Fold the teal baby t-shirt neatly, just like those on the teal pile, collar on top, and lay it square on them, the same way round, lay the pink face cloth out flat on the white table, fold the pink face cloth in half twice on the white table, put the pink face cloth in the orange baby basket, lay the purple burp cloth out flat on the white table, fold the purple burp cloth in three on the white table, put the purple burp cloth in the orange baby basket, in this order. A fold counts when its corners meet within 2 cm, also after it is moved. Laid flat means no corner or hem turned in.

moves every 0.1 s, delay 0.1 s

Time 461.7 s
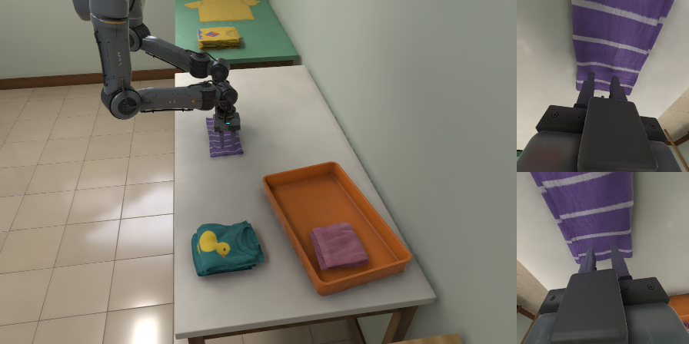C539 R472729569499600499599501516030e399651520 L464729619499600500401499484030e380651644

R499509500 L499509500
R500506500 L500506500
R501504500 L501504500e500500496
R500503500 Le500500496
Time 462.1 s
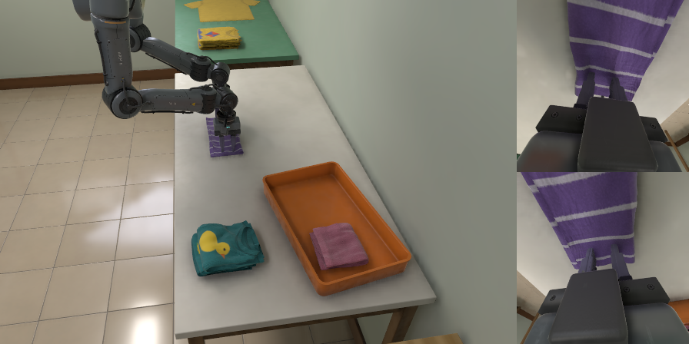C539 R472733569499600499599501516030e400651521 L464733619499600500401499484030e381651643

L499502500
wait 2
L500501500500500500500
L499501500
R497501500 L497501499
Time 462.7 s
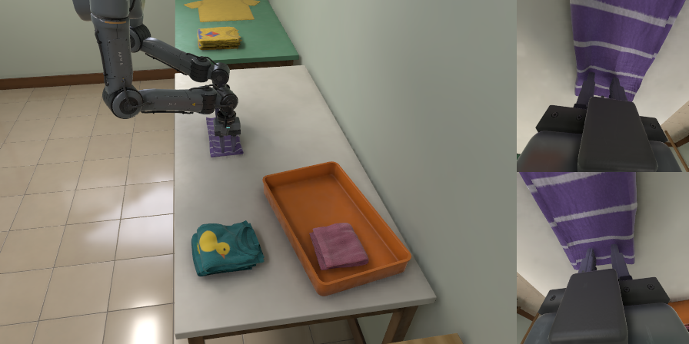C539 R472733569499600499599501516030e400651521 L464733619500600500401500484030e381651642

R494501499 L494501499
R491501498 L491501499
R489501498 L489501499
R488501498 L488501498
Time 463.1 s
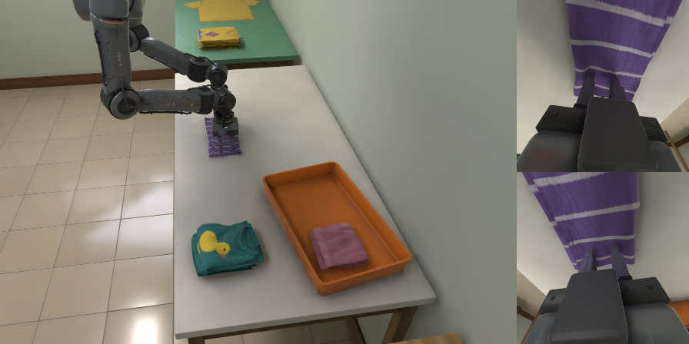C539 R469733568499600499599501516030e399651520 L461733619500600500401500484030e379651643

R486501498 L486501497
R483501497 L483501497
R481501497 L481501497
R479501497501500500500e484496493 L479501497
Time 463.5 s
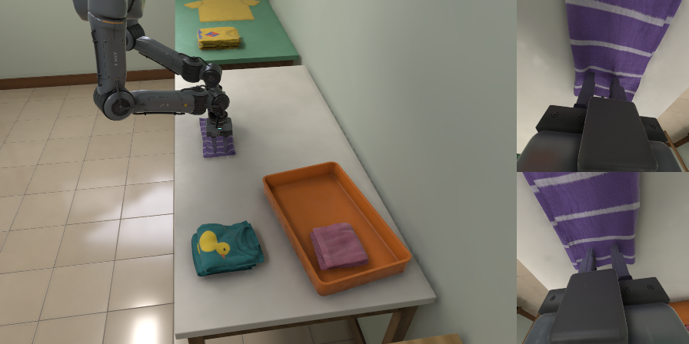C539 R463733567499600499599501516030e395650517 L455733618500600500401500484030e375650644

R478501496e483495492 L478501497
R475501496e485495490 L476501496
R475501496e486495488 L475501496
R475501496e486495488 L474501496
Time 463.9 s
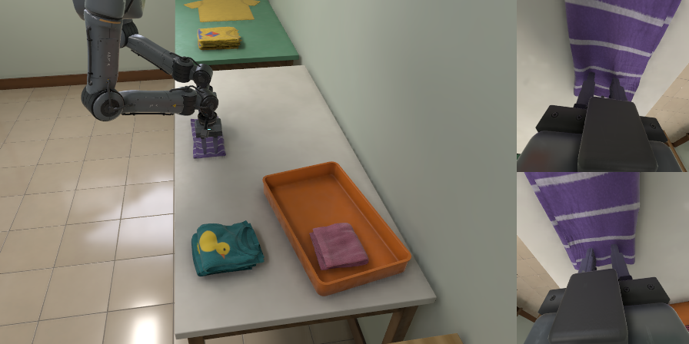C539 R454733566500600500599500516030e388648513 L446733616500600500401500484030e368649647

R474501495e487494488 L475501496
R475501496e488494488 L476501496
R477500496e490494488 L477501496
R478501497e491495490 L478501496
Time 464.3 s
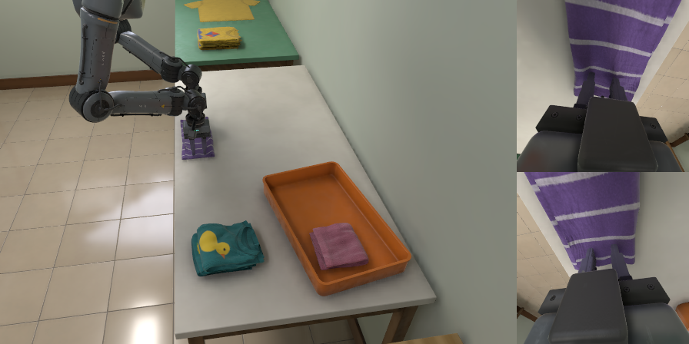C539 R444733564500600500599500516030e383646507 L435733615500600500401500484030e361646650

R480501497e492495491 L481501497
R484500497e494496492 L483501498
R486501497e495496494 L485501498
R488501498e495497496 L488501498
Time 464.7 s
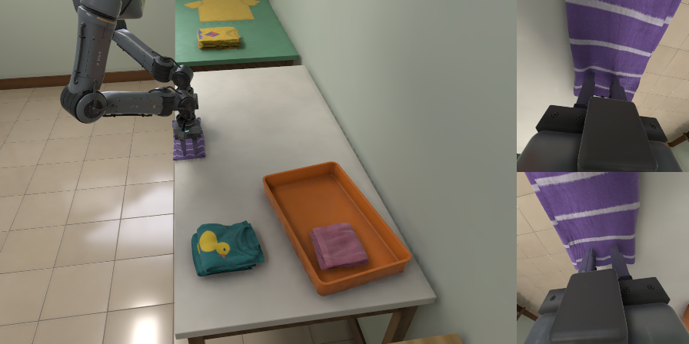C539 R436733563500600500599500516030e379643503 L428733614500600500401500484030e356644653

R490501499e497497496 L489501498
R491501499e498498497 L491501498
R492501498e497498498 L493501499
Re498499499
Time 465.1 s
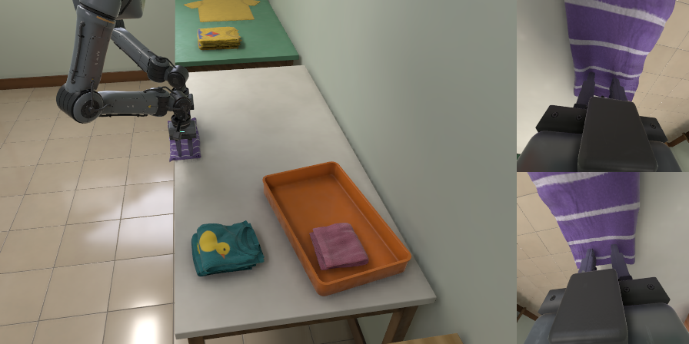C539 R432733562500600500599500516030e378642500 L424733613500600500401500484030e353643654

R498501500 L498501499
hold
hold
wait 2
R499499500 L499500500
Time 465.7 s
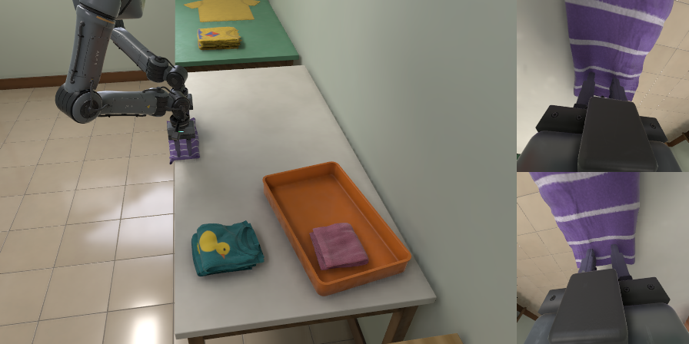C539 R431733562500600500599500516030e378642500 L423733613500600500401500484030e353643654

R499498500 L499498500
R500495500 L499494500
R501490500500500499500 L501490500500500499500
R504484501501500494500 L505485500501500494500
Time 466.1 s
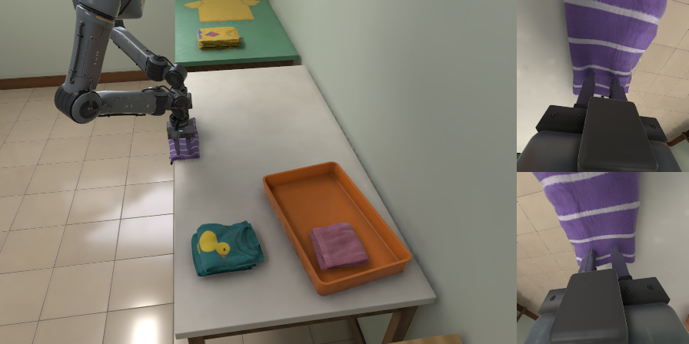C539 R431731562500600500599500516030e378642499 L423731613500600500401500484030e353643655

R507479501501500489500 L507480500502500489500e508498527
R509476502502500487500 L509476501502500487500
R510476502502500488500 L510475501502500488500
R507480501502500491500e525500487 L508480502502500491500
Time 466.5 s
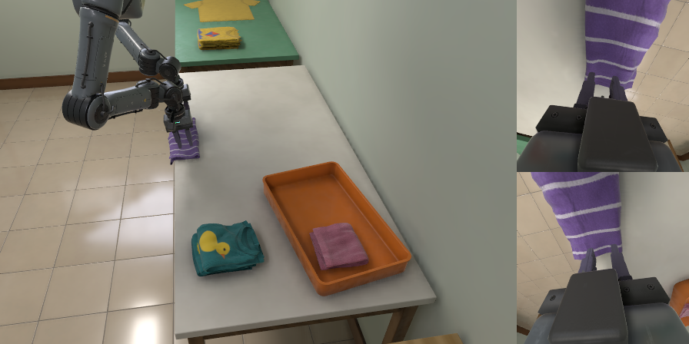C539 R434722563516599503597484516030e387640488 L426722613516599503403516485030e356642666

R506486500501500494500e516501494 L505486502501500494500
R502493500500500497500e510501498 L502492501
Re504500500 L501498500500500499500
R500500500
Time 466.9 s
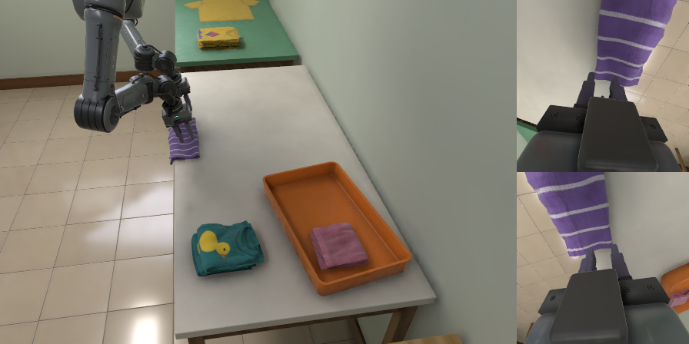C539 R436716563523597504596476515030e396640484 L428716614523597504404524485030e361642672

R500500500
hold
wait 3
L501500499
hold
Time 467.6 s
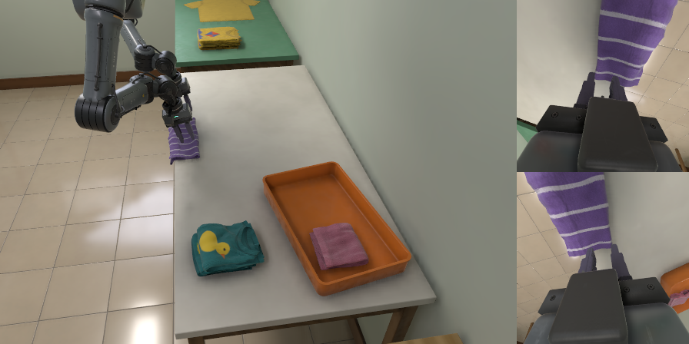C539 R436716563523597504596476515030e396640484 L428716614524597504404524485030e361642672

hold
hold
B497501500
B486501500
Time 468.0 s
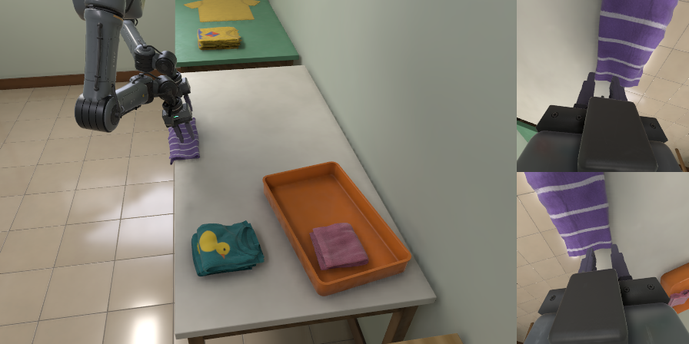C539 R436716563523597504596476515030e396640484 L428716613524597504404524485030e361642671

B472500500
B459500500
B449500500
B443500500
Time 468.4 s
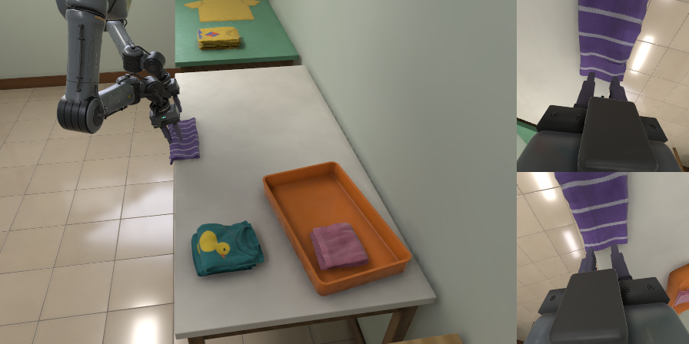C539 R423716561523597504596476515030e385640483 L415716611524597504404524485030e351642670

B442500500
B446500500
B453500500
B464500500
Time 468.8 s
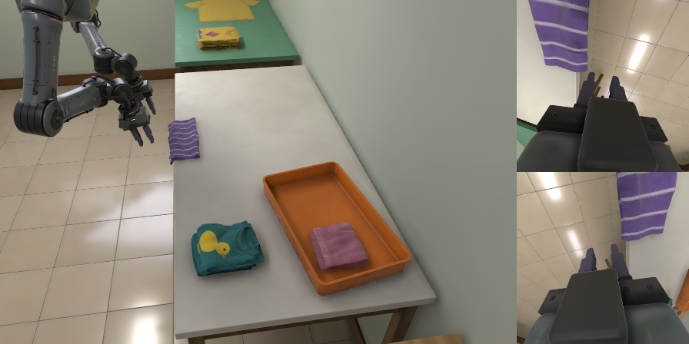C539 R397716557523597504596476515030e360640479 L389716607523597504404524485030e326642666

B478500500
hold
hold
hold
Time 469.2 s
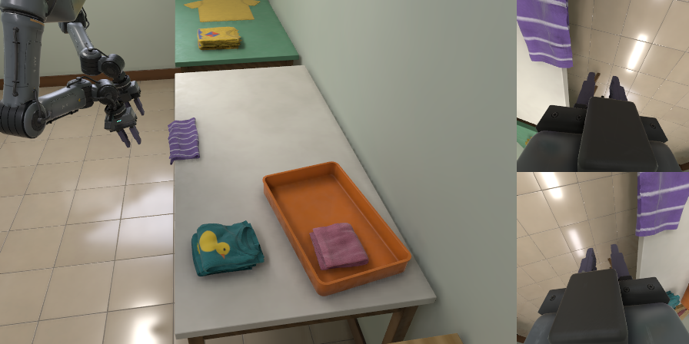C539 R389716556523597504596476515030e349640477 L381716606524597504404524485030e315642664

hold
hold
hold
hold
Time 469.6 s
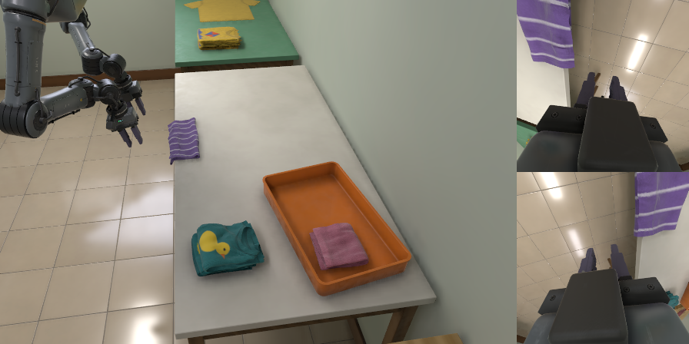C539 R390716556523597504596476515030e350640477 L382716606524597504404524485030e316642664

hold
R500500500500500500534 L500500500500500500534
R501501500500500498500 L501501501500500498500
R502503501501500496500 L502502501501500496500
